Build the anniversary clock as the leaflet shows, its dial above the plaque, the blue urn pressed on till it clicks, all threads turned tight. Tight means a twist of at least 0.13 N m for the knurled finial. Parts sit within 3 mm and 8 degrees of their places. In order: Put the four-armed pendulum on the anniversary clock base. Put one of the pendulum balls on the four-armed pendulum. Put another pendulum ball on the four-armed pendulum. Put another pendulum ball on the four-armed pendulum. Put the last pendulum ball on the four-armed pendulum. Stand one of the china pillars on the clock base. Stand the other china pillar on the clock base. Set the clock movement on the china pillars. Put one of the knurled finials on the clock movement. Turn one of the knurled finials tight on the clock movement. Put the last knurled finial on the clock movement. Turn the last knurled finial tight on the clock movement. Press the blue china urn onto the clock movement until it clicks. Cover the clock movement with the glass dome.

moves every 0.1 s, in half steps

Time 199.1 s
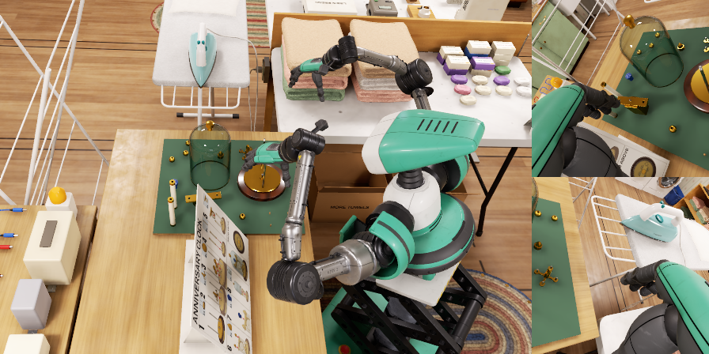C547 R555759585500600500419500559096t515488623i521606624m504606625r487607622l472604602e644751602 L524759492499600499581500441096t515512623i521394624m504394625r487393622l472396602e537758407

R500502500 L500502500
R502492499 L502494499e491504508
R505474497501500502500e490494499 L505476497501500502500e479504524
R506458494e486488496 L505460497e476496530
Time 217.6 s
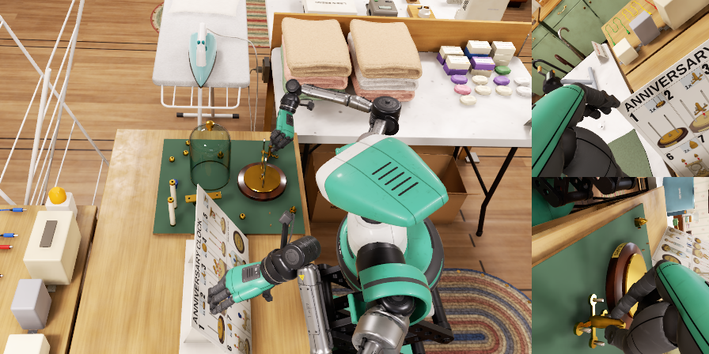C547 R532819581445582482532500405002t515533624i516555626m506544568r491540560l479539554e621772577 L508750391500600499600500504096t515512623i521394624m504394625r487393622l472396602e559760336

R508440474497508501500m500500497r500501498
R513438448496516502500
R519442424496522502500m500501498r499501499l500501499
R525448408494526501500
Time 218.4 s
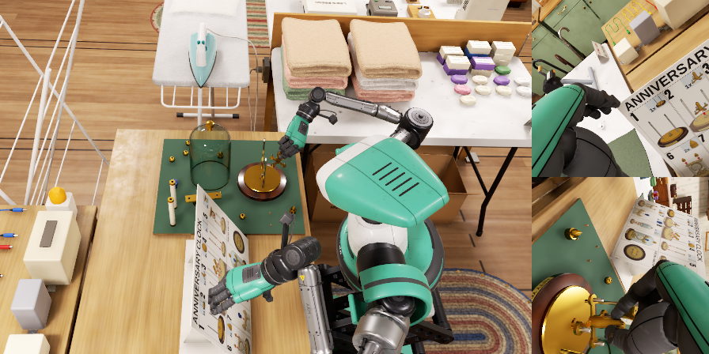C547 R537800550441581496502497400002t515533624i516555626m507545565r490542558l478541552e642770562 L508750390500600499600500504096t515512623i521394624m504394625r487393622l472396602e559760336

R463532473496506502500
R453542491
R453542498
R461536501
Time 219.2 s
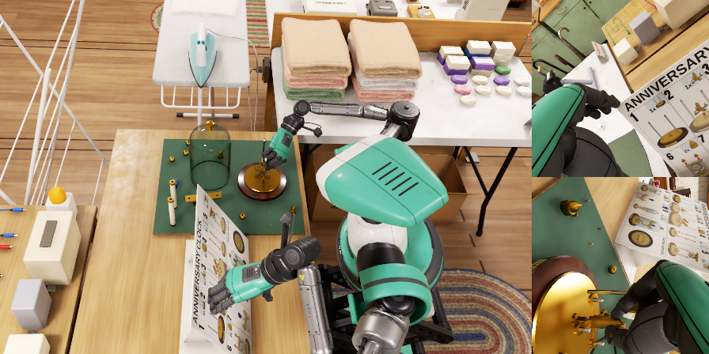C547 R525809548440580496501495400002t515533624i516555626m507545565r490542558l478541552e634770569 L508750391500600499600500504096t515512623i521394624m504394625r487393622l472396602e559760336

hold
R502504504500498500500
R503506502500496500500
R503508502
R502510501
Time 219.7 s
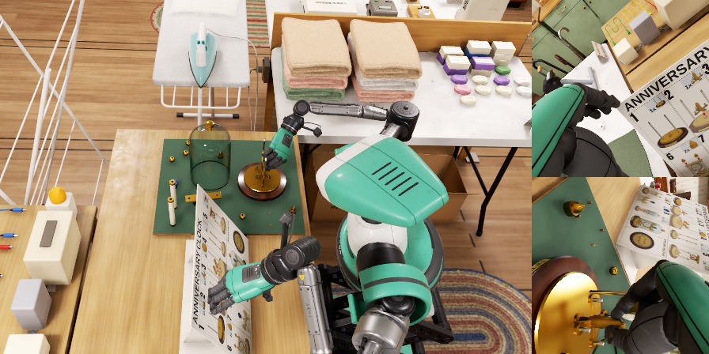C547 R526810548440580495502495400002t515533624i516555626m507545565r490542558l478541552e634770569 L508750391500600499600500504096t515512623i521394624m504394625r487393622l472396602e559760336

R502510501
R502508501
R501508503
R501508503
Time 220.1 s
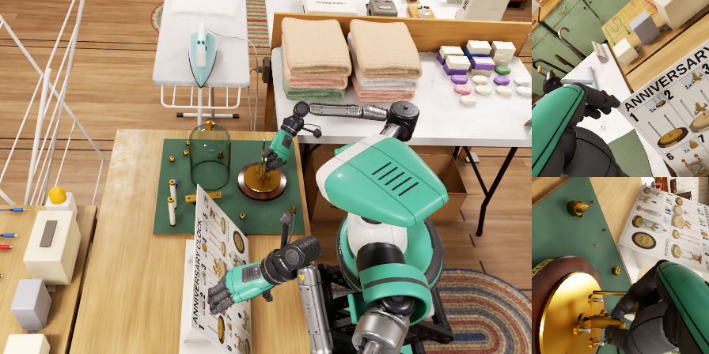C547 R526812548440580495502495400002t515533624i516555626m507545565r490542558l478541552e634770569 L508750391500600499600500504096t515512623i521394624m504394625r487393622l472396602e559760336

hold
R502504501
hold
hold
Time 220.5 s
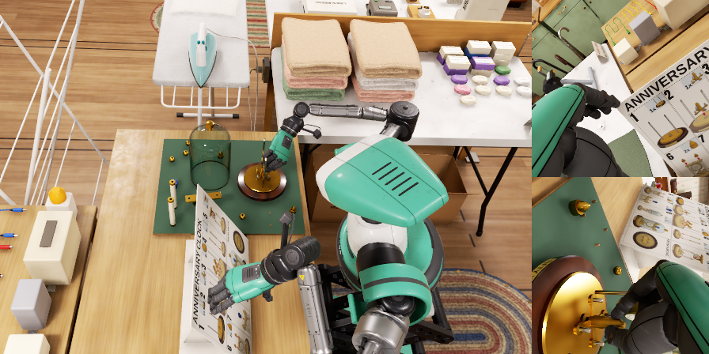C547 R526812548440580495502495400002t515533624i516555626m507545565r490542558l478541552e634770569 L508750391500600499600500504096t515512623i521394624m504394625r487393622l472396602e559760336

R502506501
R500510500t501506498i501495498
R500512500t500502500i500498500
R502510501t500499500i500501500
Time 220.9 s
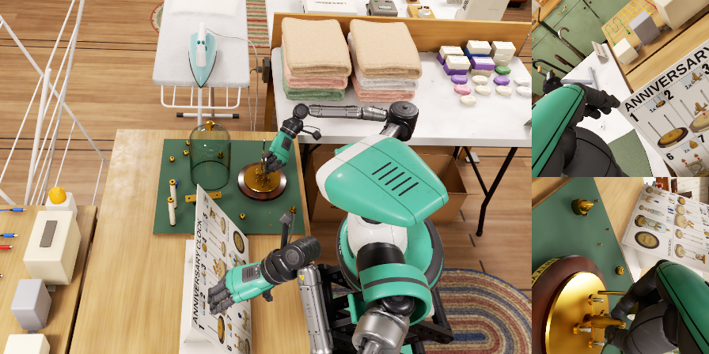C547 R526814548440580495502495400003t515532625i516556626m507545565r490542558l478541552e633770569 L508750391500600499600500504096t515512623i521394624m504394625r487393622l472396602e559760336

Rt500498500i500501500
Rt500498500i500502500
Rt500498500
Rt500495500i499507500m500500502r500500501l500500501
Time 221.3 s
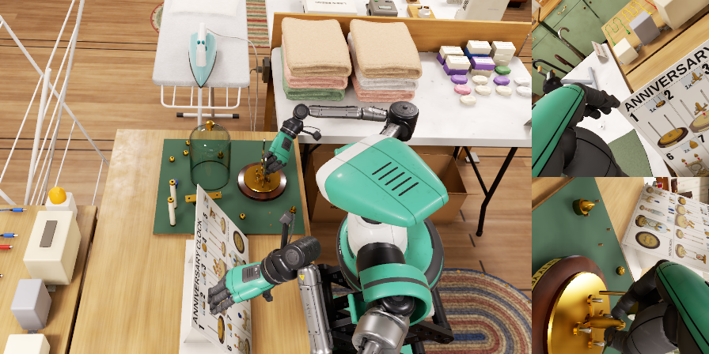C547 R526814548440580495502495400006t515530625i516558626m507545565r490542558l478541552e634770569 L508750391500600499600500504096t515512623i521394624m504394625r487393622l472396602e559760336

Rt500496500i499508499m500498504r500499504
Rt500499500m500499503l501497503
Rm500500502r500500504l501498504
R503500502m500500502r500501503l500499503
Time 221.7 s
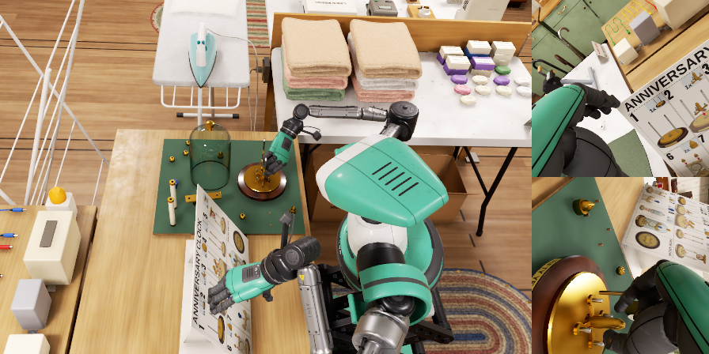C547 R526814548440580495502495400012t515528625i515565625m507544568r490541562l479539556e634770569 L508750391500600499600500504096t515512623i521394624m504394625r487393622l472396602e559760336

R519488503r500500502l500500502
R534472506t500498500i500503500m500500502r500500502l500500502
R539452514499504497500t500497500i500503500m500500502
R537438524500508493500i500503500m500500502r500500502l501500502
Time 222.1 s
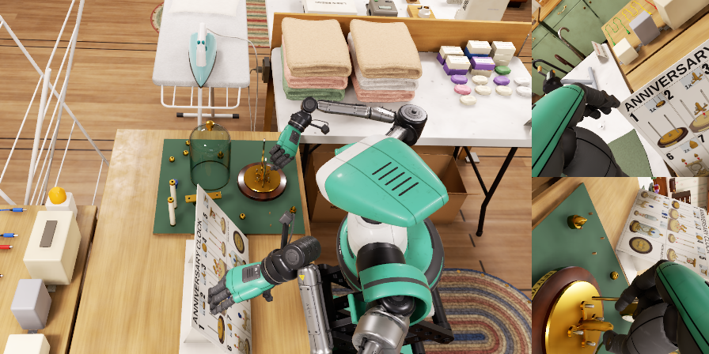C547 R532808549441581496501495400014t515527625i515567625m507544571r490541564l478539558e639770565 L508750391500600499600500504096t515512623i521394624m504394625r487393622l472396602e559760336

R523426542501512488500m500500502
R506418557500516486500m499500502r500499501
R489420567498520484500m499500502l500500501
R476430573498522482500
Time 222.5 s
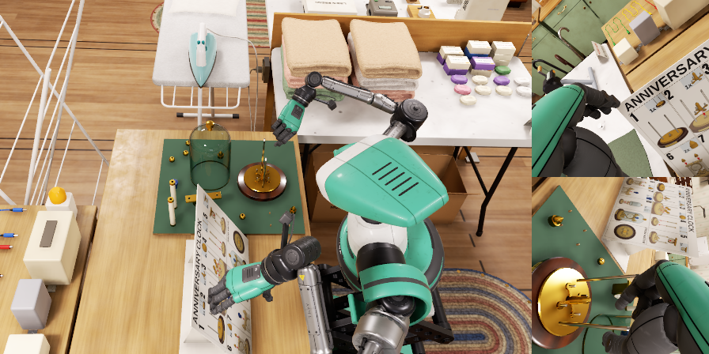C547 R533789562451587503487496401016t515525625i515569625m506543573r490540566l479539559e637765566 L508750391500600499600500504096t515512623i521394624m504394625r487393622l472396602e559760336

R456444577497526479500m500500501
R441460578495528478500
R427482574495528478500
R415500566495528478500
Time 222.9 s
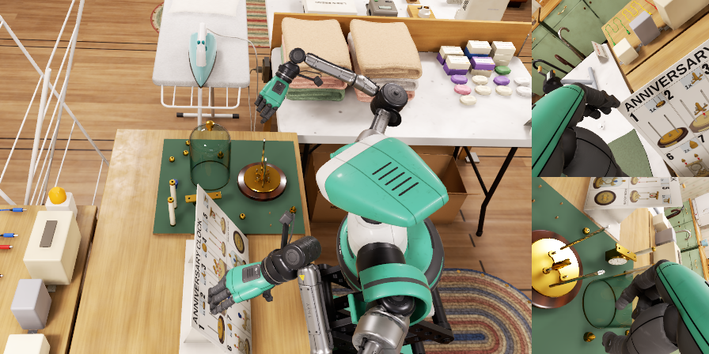C547 R521781578467594508467496406016t515525625i515569625m506543574r490540566l479539560e621758576 L508750391500600499600500504096t515512623i521394624m504394625r487393622l472396602e559760336

R408518556493530478500
R403532549493532478500
R401542538491532477500
R400548528490530479500
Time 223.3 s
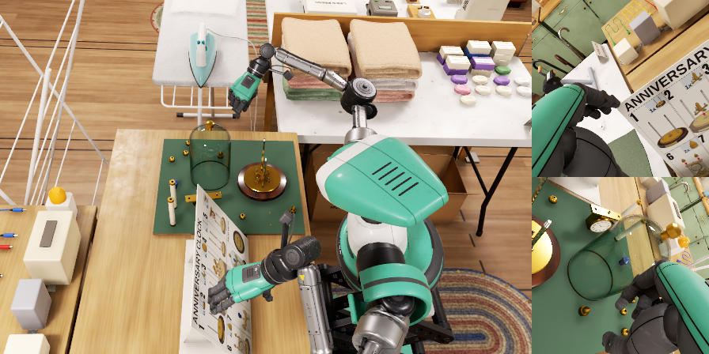C547 R500788587486599506446497416016t515525625i515569625m506543574r490540566l479539560e597760583 L508750391500600499600500504096t515512623i521394624m504394625r487393622l472396602e559760336

R400552520489530481500
R402554514488530482500
R403558505489528483500
R403558498488526485500
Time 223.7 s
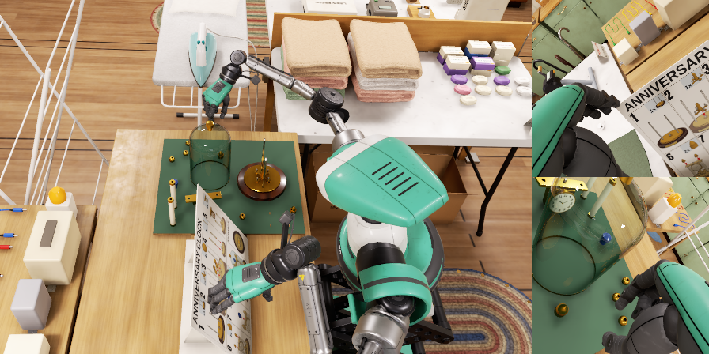C547 R480799589501600497429498429016t515525625i515569625m506543574r490540566l479539560e572770581 L508750391500600499600500504096t515512623i521394624m504394625r487393622l472396602e559760336

R403558491489526488500
R406556483491524489500
R413554476492520490500
R423550471493516493500
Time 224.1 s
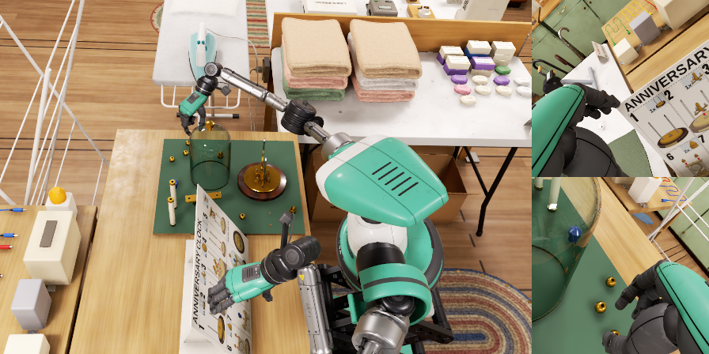C547 R461810584509599487418499442016t515525625i515569625m506543574r490540566l479539560e550775571 L508750391500600499600500504096t515512623i521394624m504394625r487393622l472396602e559760336

R447544475495510497500
R471536483498506499500
R490520493
R498508499
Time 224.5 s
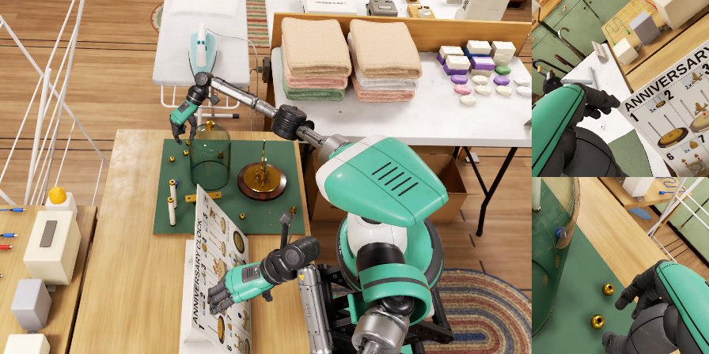C547 R455816581510598485416500445016t515525625i515569625m506543574r490540566l479539560e542775565 L508750391500600499600500504096t515512623i521394624m504394625r487393622l472396602e559760336

hold
hold
R497524493
R496544485e510516507
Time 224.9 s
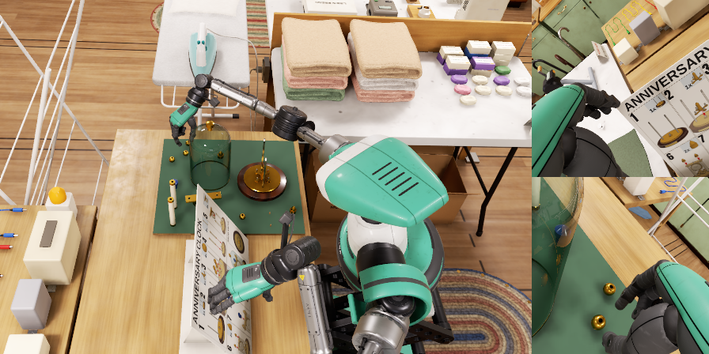C547 R455819580509598485416500445016t515525625i515569625m506543574r490540566l479539560e542776565 L508750390500600499600500504096t515512623i521394624m504394625r487393622l472396602e559760336

R500552486
R504548491
R503536495
R503524499
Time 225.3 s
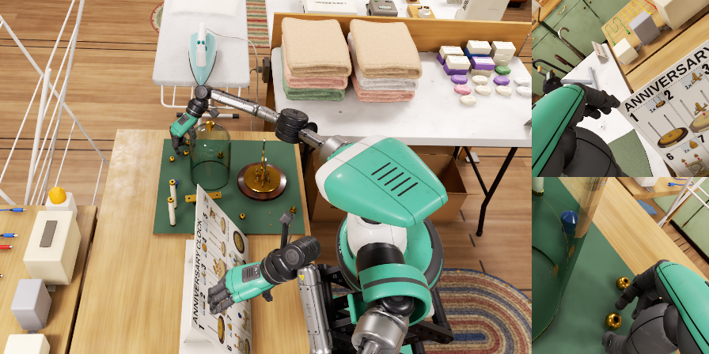C547 R455828578509598485416500445016t515525625i515569625m506543574r490540566l479539560e545781566 L508750391500600499600500504096t515512623i521394624m504394625r487393622l472396602e558760337

R502512501
hold
hold
R502504501
R502506501
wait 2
R501502503t501499500
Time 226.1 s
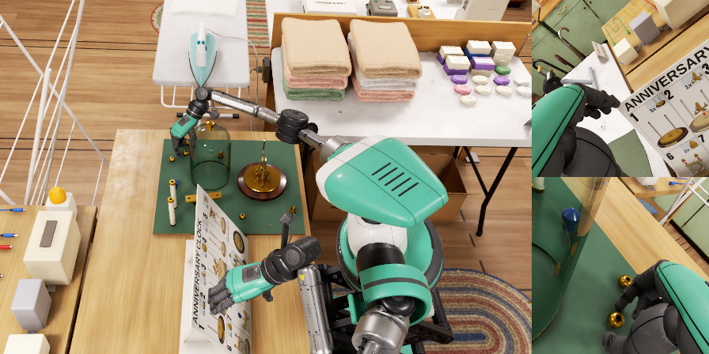C547 R455828578509598485416499446016t514525624i515569625m506543574r490540566l479539560e545781566 L508750391500600499600500504096t515512623i521394624m504394625r487393622l472396602e558760337

R501500503t501503500i500498500
Rt501505500i500496500
Rt500505500
Rt500505500i500496500
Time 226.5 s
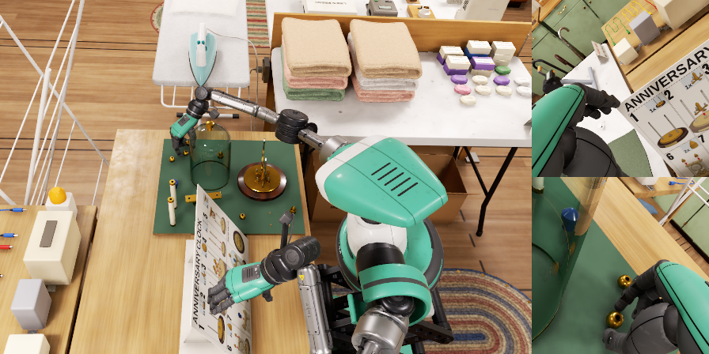C547 R455828578509598485416500445011t516529625i515566625m506543574r490540566l479539560e545781566 L508750391500600499600500504096t515512623i521394624m504394625r487393622l472396602e558760337

Rt500504500i500496500
Rt500504500i500496500
Ri500495500
Rt500504499i500497499
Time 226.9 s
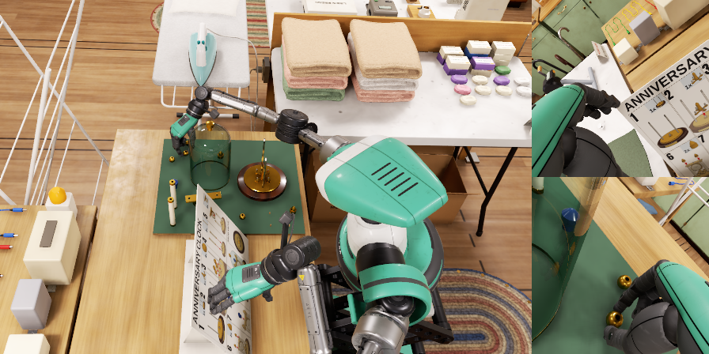C547 R455828578509598485416500445007t516532625i515564626m506543574r490540566l479539560e545781566 L508750391500600499600500504096t515512623i521394624m504394625r487393622l472396602e558760337

Rt500507498i501493498m500500497r500500497l501500498
Ri501494498
Rt500509498i501492498m500500497r500500497l501500497
R501500503m500500497r500500497l501500497
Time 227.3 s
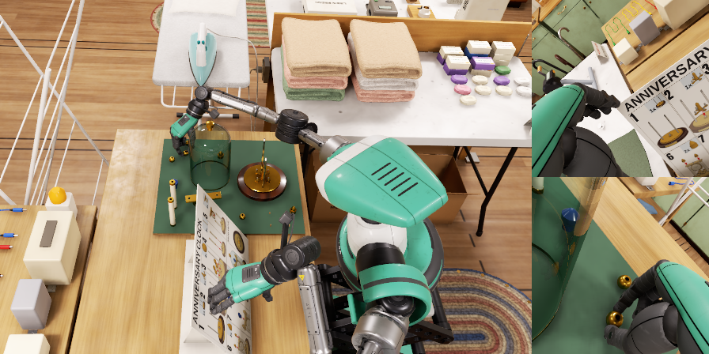C547 R455828578509598485416500445006t515533625i516563625m506544571r490540563l479539557e545781566 L508750391500600499600500504096t515512623i521394624m504394625r487393622l472396602e558760337

R499480504m500500497
R499454509500498500500m500500497r500500497l500500498
R507426512500492500500m500500497r500500497l500501498
R515410510500486500500
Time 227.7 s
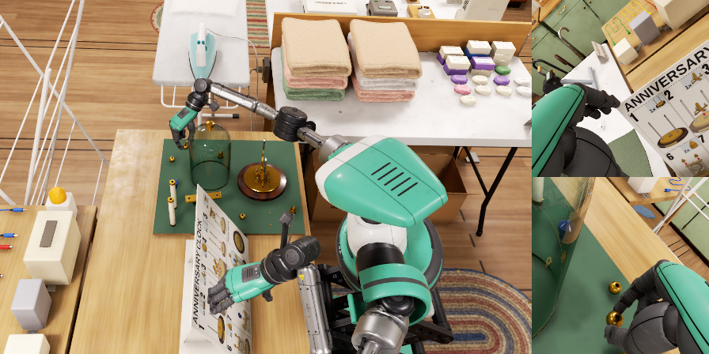C547 R455818579509598485418499443005t515533625i515563626m506544568r490540560l479539554e543777565 L508750391500600499600500504096t515512623i521394624m504394625r487393622l472396602e558760337

R525402509500482500500m500500497r500501498l500501498
R534400506500480500500
R544402503500476500500
R552406498498472499500
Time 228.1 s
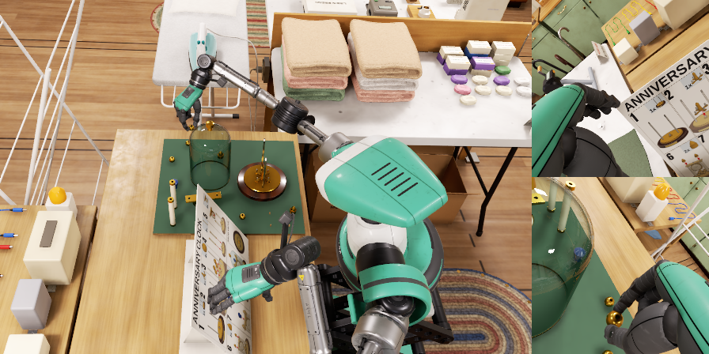C547 R462797581511599487427499432005t515533625i515563626m506544565r490541558l479540553e542767565 L508750391500600499600500504096t515512623i521394624m504394625r487393622l472396602e558760337

R558410493498472499500m500501499r500501499l500501499
R565416485500470500500e526476522
R575426478500468500500e540490531
R583438469498468499500e549502535
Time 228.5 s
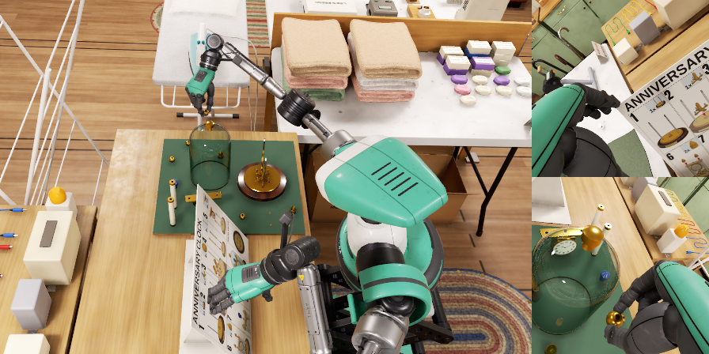C547 R473780579513599490442499419006t515533625i515563626m506545564r490541557l478541552e548763570 L508750391500600499600500504096t515512623i521394624m504394625r487393622l472396602e559760336

R589458460498468499500e563510539
R591478452499468497500e572508540
R591502442499468497500
R587524438497468498500
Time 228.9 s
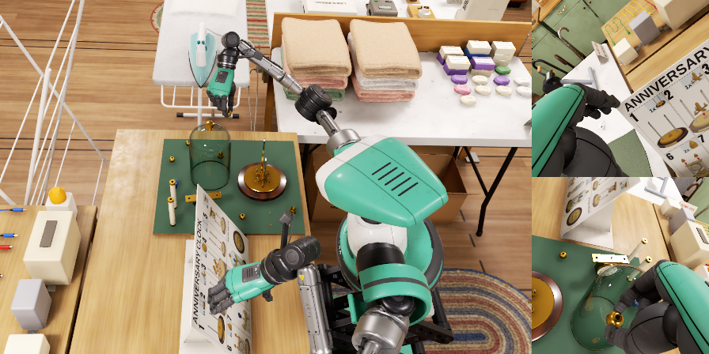C547 R495772568515599495465501406006t515533625i515563626m506545564r490542557l478541552e563765578 L508750391500600499600500504096t515512623i521394624m504394625r487393622l472396602e558760337

R578544436497468498500
R570560438497470498500
R559574440497472498500
R550584442498474499500
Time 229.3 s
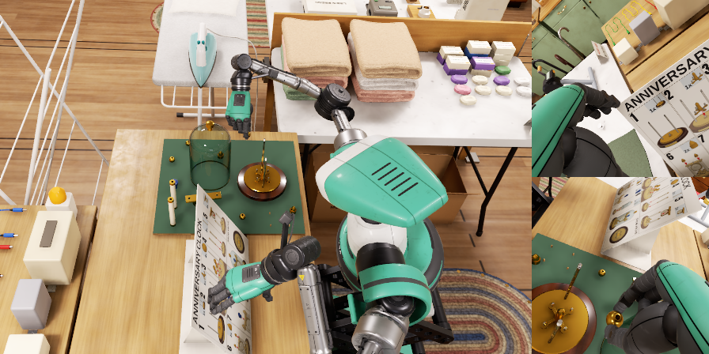C547 R510784555517599498487501401006t515533625i515563626m506545564r490542557l478541552e579766583 L508750391500600499600500504096t515512623i521394624m504394625r487393622l472396602e558760337

R538592446498478499500
R532596452498480499500
R526592464497484501500
R520584477497488501500
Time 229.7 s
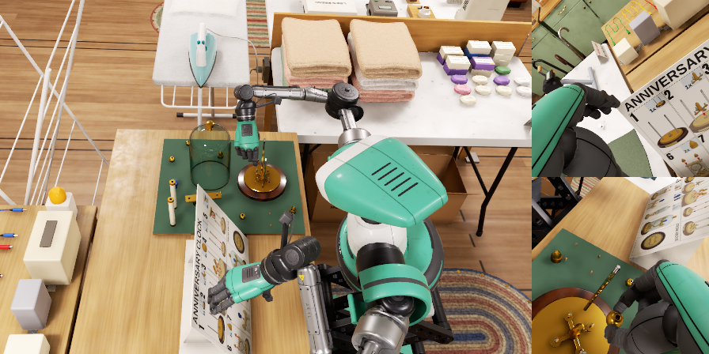C547 R517803545517599501502500400006t515533625i515563626m506545564r490542557l478541552e586766583 L508750391500600499600500504096t515512623i521394624m504394625r487393622l472396602e558760337

R517568489
R514552497
R509530501
R503510502
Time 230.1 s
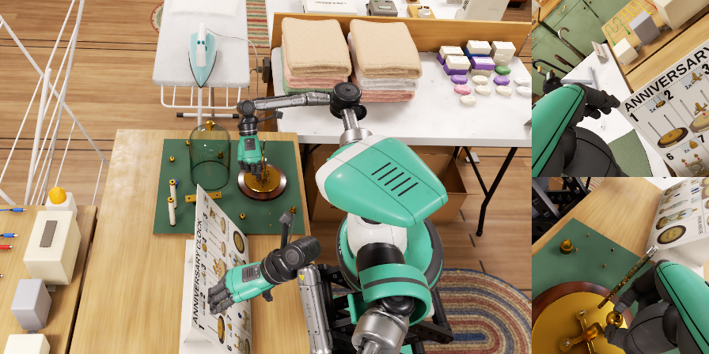C547 R519814543517599500505499400006t515533625i515563626m506545564r490542557l478541552e588765583 L508750391500600499600500504096t515512623i521394624m504394625r487393622l472396602e558760337

hold
hold
R501504503
R497506505
R498508503
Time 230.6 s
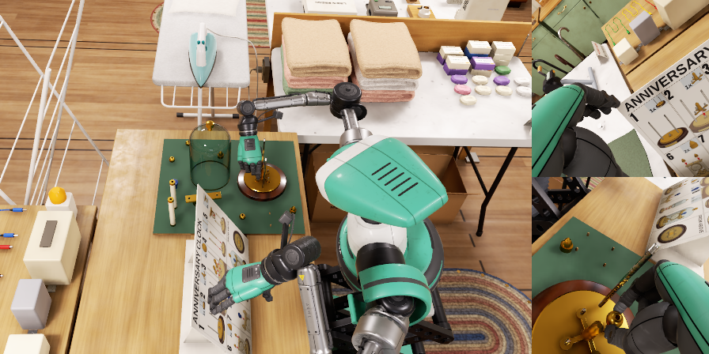C547 R519814544517599500505499400006t515533625i515563626m506545564r490542557l478541552e588765583 L508750391500600499600500504096t515512623i521394624m504394625r487393622l472396602e558760337

R501510503
R502510501
R502510501
R502512501
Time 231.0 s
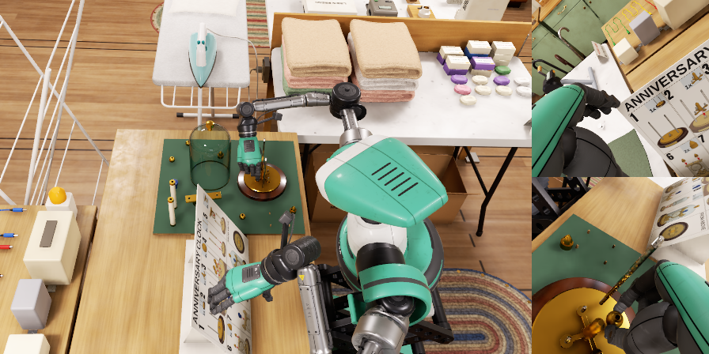C547 R519816544517599500505499400006t515533625i515563626m506545564r490542557l478541552e587765583 L508750391500600499600500504096t515512623i521394624m504394625r487393622l472396602e558760337

R501510503
R501506503
hold
hold
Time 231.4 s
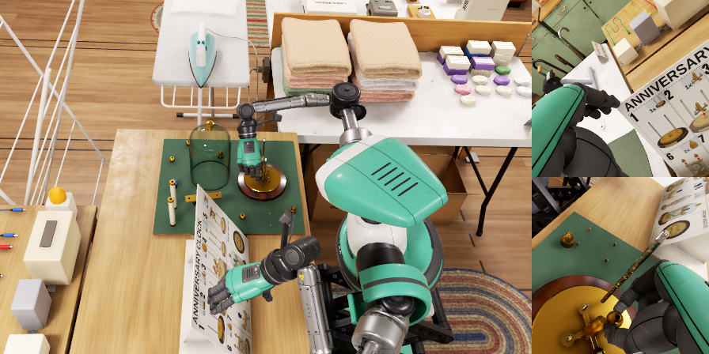C547 R519817544517599500505499400006t515533625i515563626m506545564r490542557l478541552e587765583 L508750391500600499600500504096t515512623i521394624m504394625r487393622l472396602e558760337

R502504501
R500508500t501506498i501494498r500501500
R500510500t500502500i500498500r500501500
R502510501t500499500i500501500r500499500
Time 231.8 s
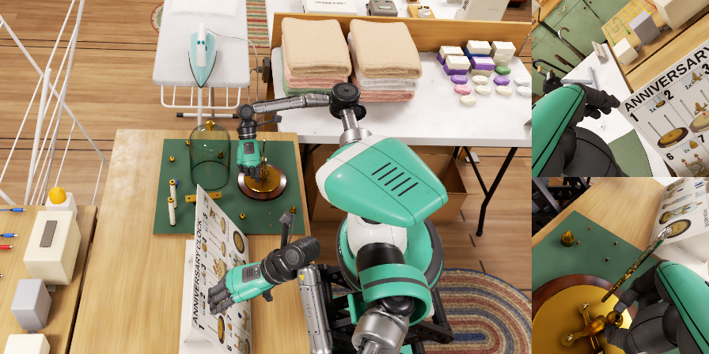C547 R519818544517599500505499400006t515533625i515563625m506545564r490542557l478541552e587766583 L508750391500600499600500504096t515512623i521394624m504394625r487393622l472396602e558760337

Rt500499500i500501500r500499500
Rt500498500i500502500
Rt500498500i500502500
Rt500497500i500503500
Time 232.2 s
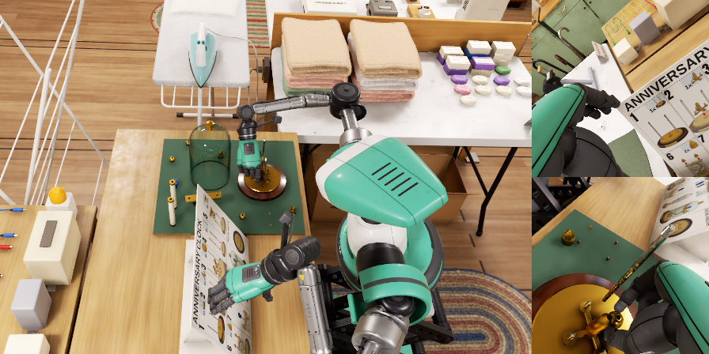C547 R519819544517599500505499400009t515531625i515565626m506545564r490541557l478541552e587765583 L508750391500600499600500504096t515512623i521394624m504394625r487393622l472396602e558760337

Rt500497500i500501500m500500502r500500502l500499502
R499498502i500499500m500498504r500499504l500499504
R496478502m500499503l500499503
R493454500t500498500i500500499m500498505l501498503
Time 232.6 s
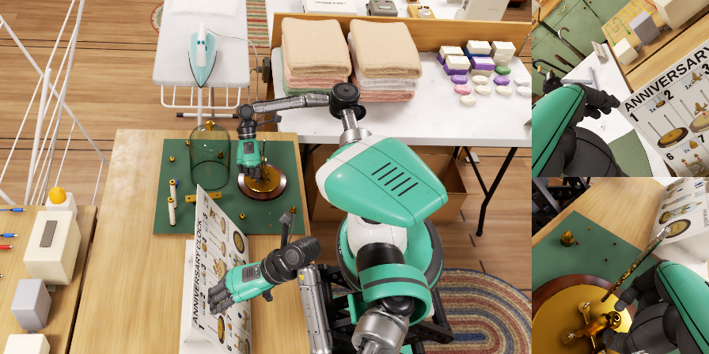C547 R519818544517599500505499400012t515528625i515567626m506544567r490541560l478540554e587766583 L508750391500600499600500504096t515512623i521394624m504394625r487393622l472396602e558760337

R490436501500502500500t500497500i500503500m500498504r500500502l501498503
R486428500501508503500r500500502
R478424497501524506500m500500502r500500502
R469420492502542511500m500501502r500500502l500500501
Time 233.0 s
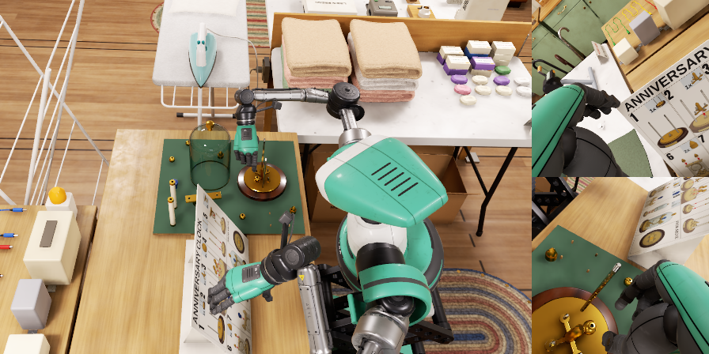C547 R516804543515599500500500400015t515526625i515569626m506541571r490540563l479538558e586765583 L508750391500600499600500504096t515512623i521394624m504394625r487393622l472396602e558760337

R462422482504556515500r500500502
R456432469508564517500r500500502l500501501e511500502
R454460453511568517500m500501502
R458490441512570515500l500501501
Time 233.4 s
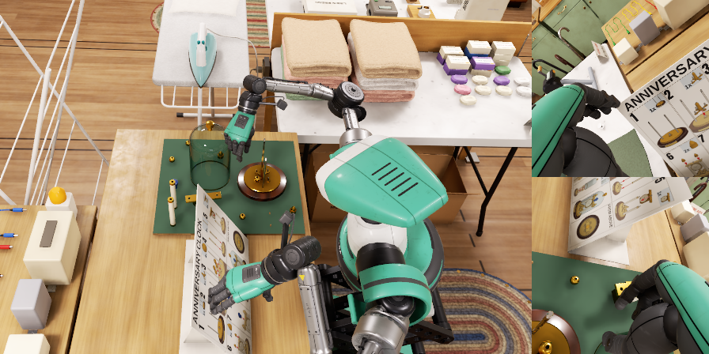C547 R505787536503600502452503412016t515525625i515569626m506542573r490540565l479539559e588764583 L508750391500600499600500504096t515512623i521394624m504394625r487393622l472396602e558760337

R468520433514570514500
R480538432516568513500
R489552433518568509500
R496560433519568508500
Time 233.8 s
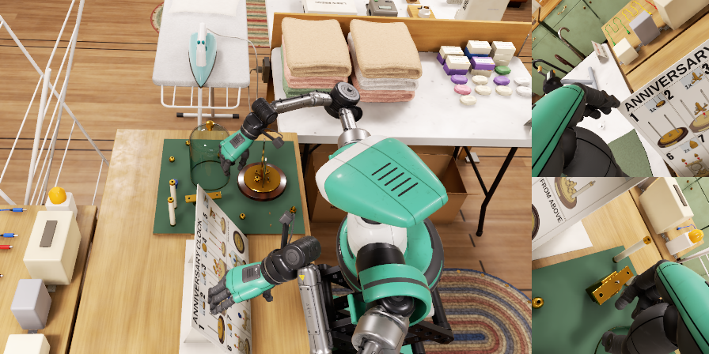C547 R500794522499599513415506448016t515525625i515569626m507543574r490540566l479539559e583765583 L508750391500600499600500504096t515512623i521394624m504394625r487393622l472396602e558760337

R504566433520568506500
R511570433519566503500e371544463
R518568437518560502500e371544446
R524564446516550501500e388542441
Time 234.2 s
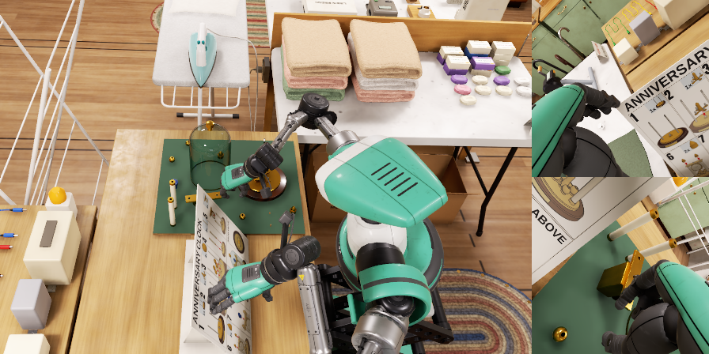C547 R502807509506597525400507495016t515525625i515569626m507543574r490540566l479539559e558774576 L508750391500600499600500504096t515512623i521394624m504394625r487393622l472396602e558760337

R525556466513534499500
R520544487508518498500
R510524499503508499500
hold
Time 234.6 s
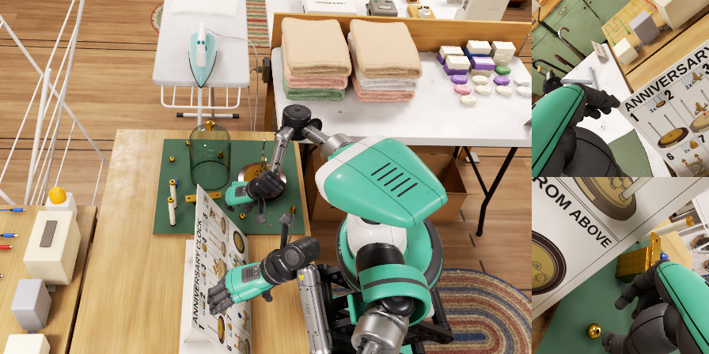C547 R505816504510595529401507512016t515525625i515569626m507543574r490540566l479539559e548779569 L508750391500600499600500504096t515512623i521394624m504394625r487393622l472396602e558760337

hold
hold
R507524507
R514546514
